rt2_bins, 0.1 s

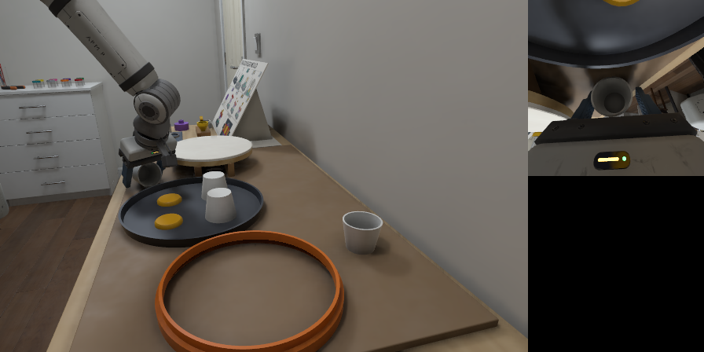R 459 254 31, -40 37 -84, -67 -74 0, 70. Camera 787 -482 316, -5 93 -36, 100 4 -3

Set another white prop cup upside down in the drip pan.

0 128 128 128 119 117 128 93
